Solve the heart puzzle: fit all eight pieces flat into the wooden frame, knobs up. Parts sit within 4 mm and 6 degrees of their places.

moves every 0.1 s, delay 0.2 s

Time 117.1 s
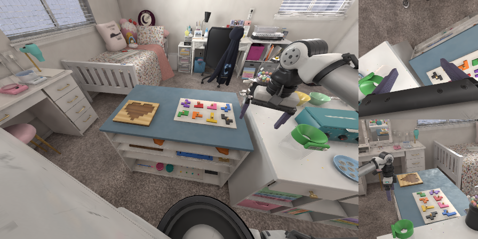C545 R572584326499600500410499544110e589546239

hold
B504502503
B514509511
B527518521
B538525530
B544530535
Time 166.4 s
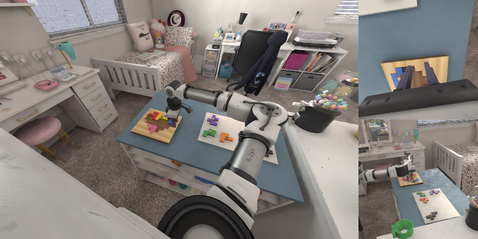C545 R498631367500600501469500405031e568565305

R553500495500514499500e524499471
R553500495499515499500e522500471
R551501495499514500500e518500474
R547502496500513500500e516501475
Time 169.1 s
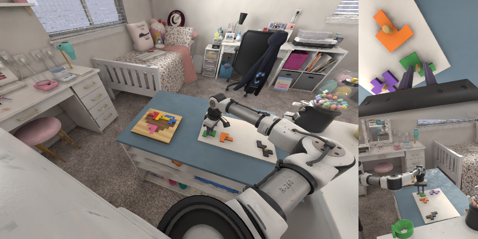C545 R544644362501600500432500427019e586572283

hold
hold
R500492500e500494499
R499482500e499487499
R496471501500498500500e498484500
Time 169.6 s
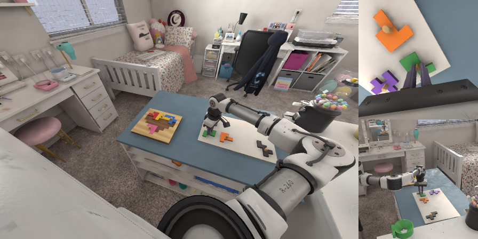C545 R544643362501600500432500427011e585571282

R490466503500495500500e496484503
R478472507500490500500e492487511
R468484510499485500500e488493519
R463493512499482500500e485498524
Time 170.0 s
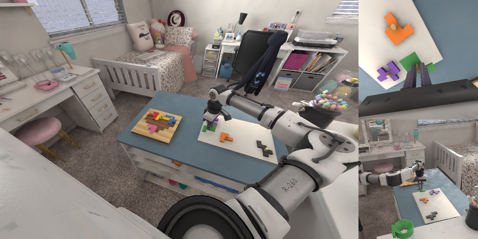C545 R539631364500600501438501422011e584565285

R462498512500482500500e483501526
R462500511500482500500e483501524
R463500511500482500500
R463500512500482500500
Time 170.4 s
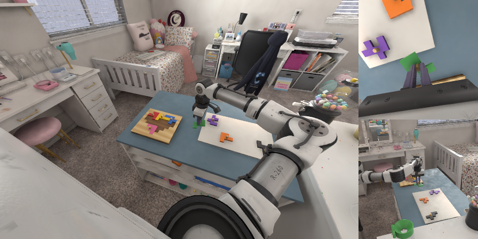C545 R523629369501600500461500408011e576565296

R462500512500482500500
R462500512501482500500e478503523
R463500511501482501500e477501522
R463500511500482500500e475502522
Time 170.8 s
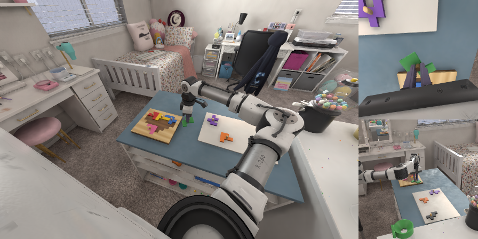C545 R507629374501600500488500401011e567566307

R462501511500482500500e473503522
R462501511500481500500e471501521
R463500511500482500500
R463499512500482500500
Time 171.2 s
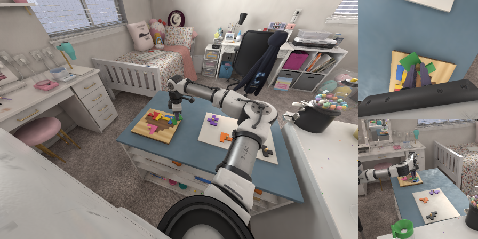C545 R492629378500600500512500401011e559567314

R462500512500482500500
R462500511500482500500e469502515
R463500511501482500500e468501514
R463500512501482500500e466502513
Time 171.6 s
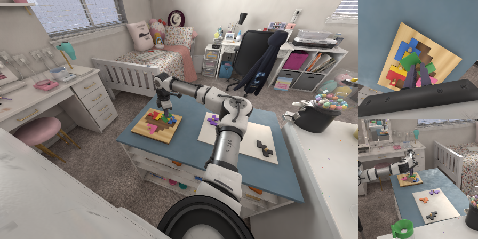C545 R474629384501600500542499409011e542569324

R462501512500482500500e465503511
R464501511500483500500e463503511
R467501510500484500500e466504508
R472505508501486500500e470505507
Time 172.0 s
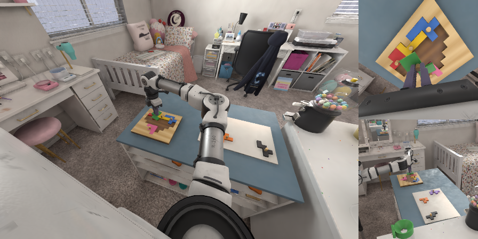C545 R458629389501600500565499424011e526570330

R477508507501489500500
R485512505500493501500
R493513502500496501500
R498510501
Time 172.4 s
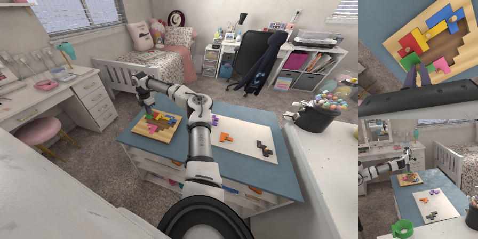C545 R448632392501600500576500435011e517572332

R500505500
hold
hold
R500500500
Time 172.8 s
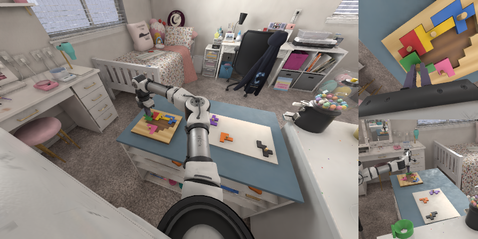C545 R448636392500600500578500437011e516575332

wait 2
R500506499
R499512499
R499514499
R500512500
R500509500
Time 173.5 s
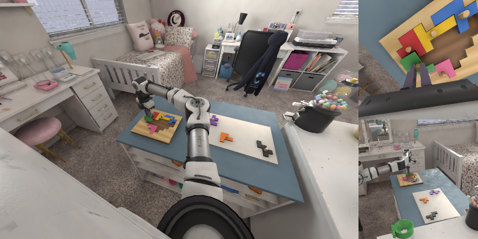C545 R447638392500600500578500437011e516576332

R500507500
R500506500
R500505500
R500504500e498497500
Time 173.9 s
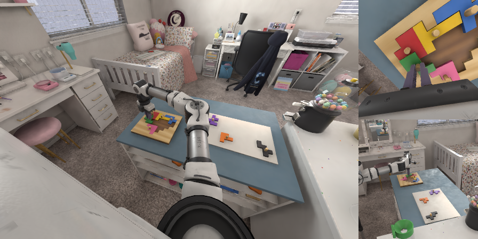C545 R447643392500600500578500437011e516579332

Re499497501
R499502500
hold
hold
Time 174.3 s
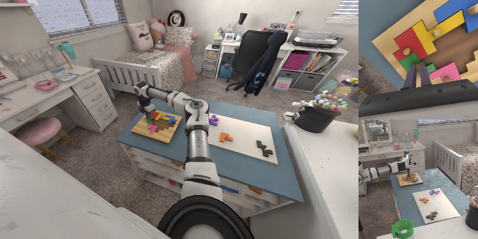C545 R447645392500600500578500437011e515580332

hold
R500502500500500500521
hold
hold
hold
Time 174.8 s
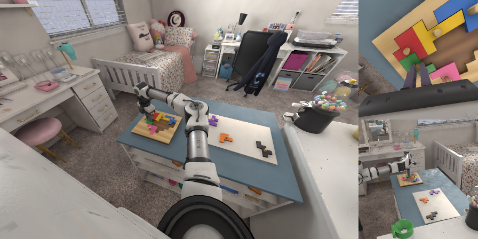C545 R447645392500600500578500437012e515580332

hold
hold
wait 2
R500491500
R502482500
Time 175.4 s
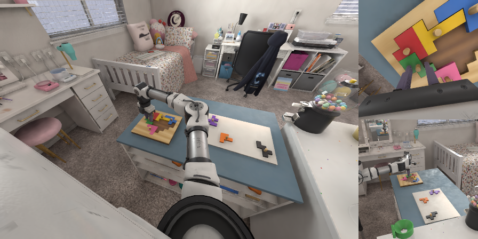C545 R447646392500600500578500437032e515580332

R510473500500503500500
R521471500500507500500
R537479499500511500500e532486494
R549489499500514500500e539489492
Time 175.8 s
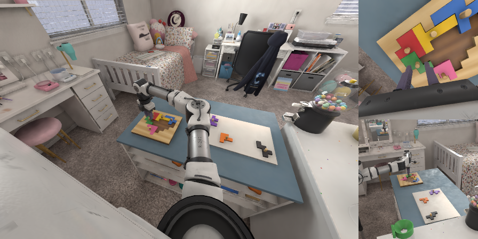C545 R449639392500600500576500436032e517577332

R554496499499516500500e541494489
R555499499499517500500
R555500499500517500500
R555500499500516500500e537498484
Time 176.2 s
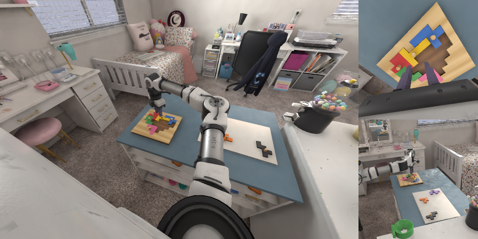C545 R471632392500600500560500420032e538572326

R554500499500516500500e534497483
R554500499500517500500e532498482
R555500499500517500500e530500482
R555500499499516500500e527500482
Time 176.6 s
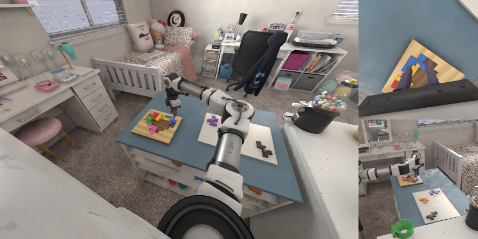C545 R495632391500600501538501407032e553572319

R554500498499516500500e525499481
R555501499500516499500e523499481
R555500499500517499500e520499483
R554499499500517500500e519498482
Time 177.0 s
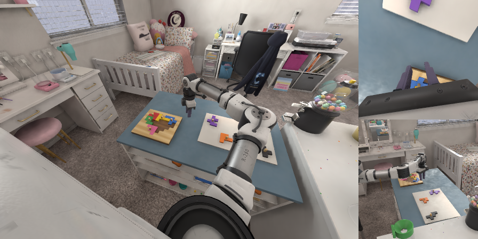C545 R519632390500600500513500401032e564571310

R553500499500516500500
R550502499500515500500
R542506499500512500500
R534510499500510500500
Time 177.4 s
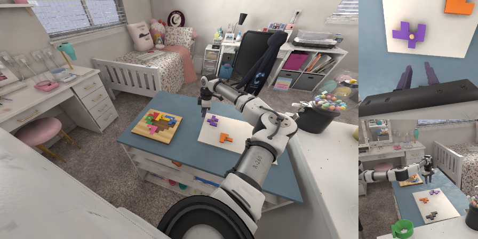C545 R542633390500600500489500401032e572572303

R521513500500506499500e504504495
R510514500500503499500e502504497
R503510500e500502500
R501506500e500501500
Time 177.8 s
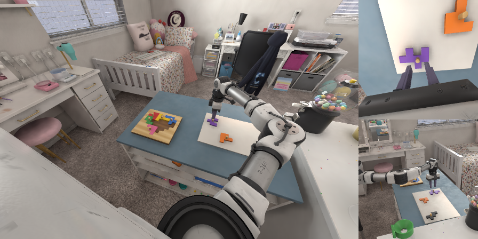C545 R554637389500600500476500403032e574575301

Re500501500
hold
hold
R499507500
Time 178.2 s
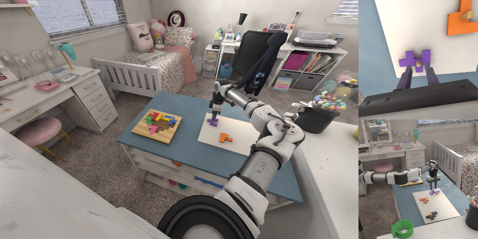C545 R555639389500600500476500403032e574575301

R498513500
R498515500
R500512500
hold
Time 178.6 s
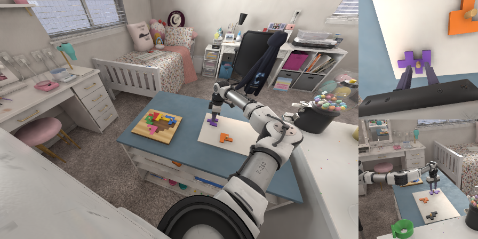C545 R554643389500600500476500403032e574578301

R500502500
hold
hold
R500500500500500500468
hold
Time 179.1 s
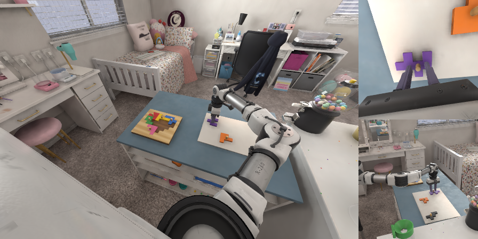C545 R554646389500600500476500403032e574579301

hold
hold
hold
hold
hold
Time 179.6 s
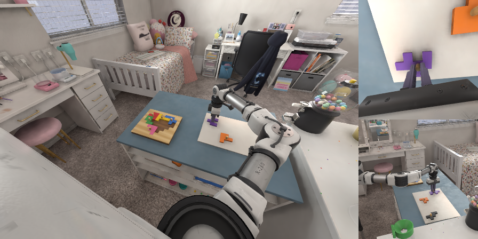C545 R554646389500600500476500403012e574579301

hold
R500491500
R499481500
R495470499500497500500e500482498
R490464499500493500500
R481472498500488500500
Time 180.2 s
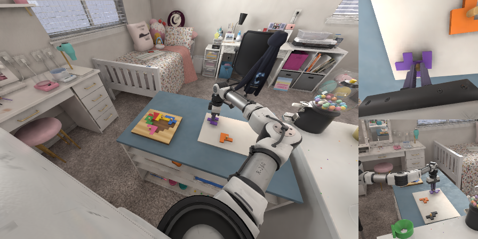C545 R554640389500600500476500403011e574575301

R473486496500483500500
R469496495499481500500
R469498495499481500500e495498505
R470500496500481500500e495498505
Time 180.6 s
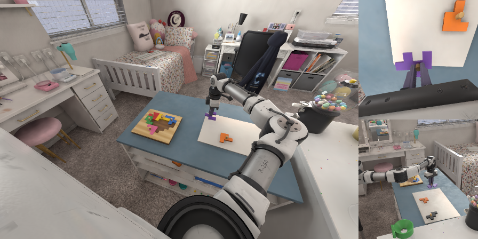C545 R545630388501600501497501400011e573571302

R470500496500481501500e495499505
R469501495499481501500e494501506
R469500495500481500500e493499507
R469500496500481500500
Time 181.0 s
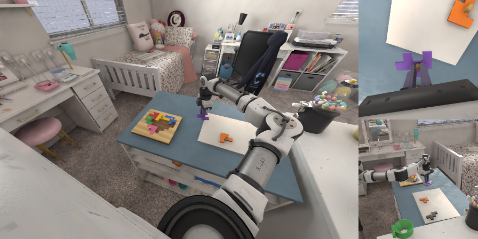C545 R532630386500600500525500403011e570570304

R470500496500481500500
R470501496500481500500
R469500495500481500500
R470500495499481500500
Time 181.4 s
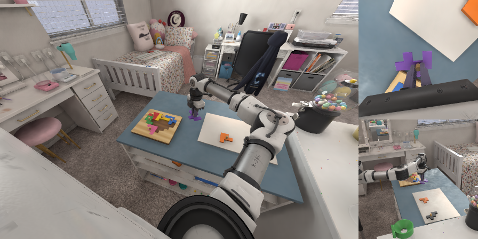C545 R520630384500600500549500413011e568570307

R470500496499481500500e488499510
R469500496500481500500e488496509
R469500495500481500500
R470500495500481500500
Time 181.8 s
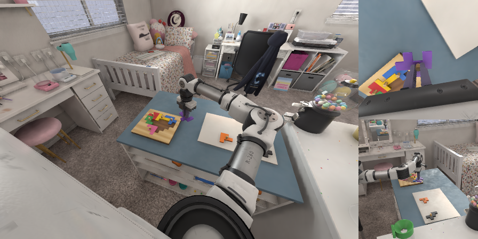C545 R505630382501600500574500433011e561571312

R470500496500481501500
R470500496500482500500
R472501496500483500500
R475505496500485500500e486501509
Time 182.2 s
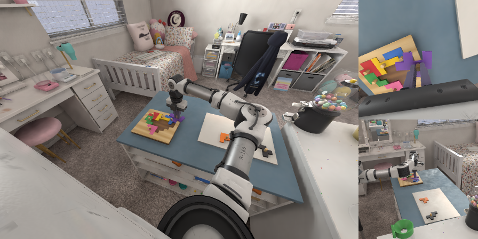C545 R493630381500600500589500454011e557571316

R480508497500487500500e489503507
R487512498500492500500e494505504
R494514499500496500500
R498511500
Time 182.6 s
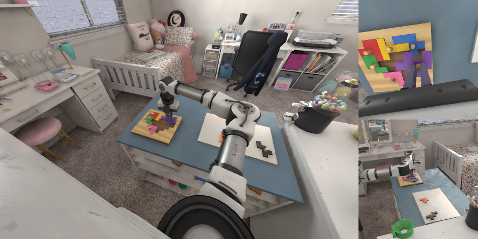C545 R482633379501600500597500477011e551573320

R499506500
R500502500
hold
hold
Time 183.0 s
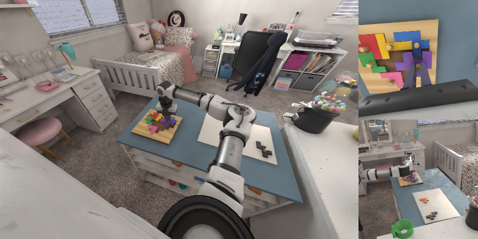C545 R481637379501600500598500479011e550575321

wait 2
R500506501
R500512501
R500513501
R500511501
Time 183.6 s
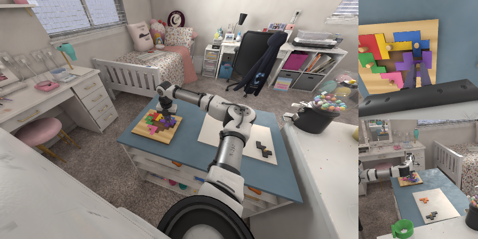C545 R481639379501600500598499479011e550577321

R500509500
R500507500
R500505500
R500505500
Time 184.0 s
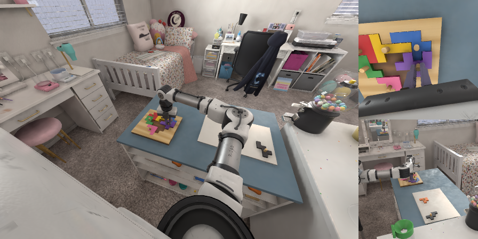C545 R481643379501600500598499479011e550579321

R500504500
R500503500
hold
hold
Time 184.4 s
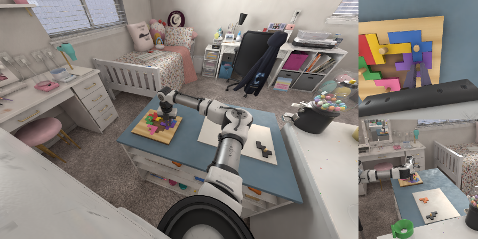C545 R481645379500600500598500479011e550580321

R500502500500500500520
hold
hold
hold
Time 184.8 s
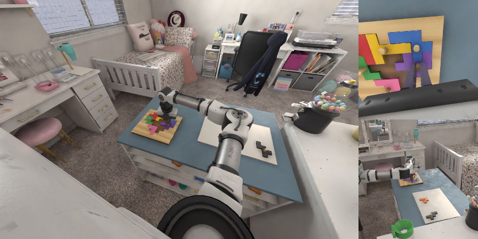C545 R481645379500600501598500479012e550580321

hold
hold
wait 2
R500492500
R501483499e500488500
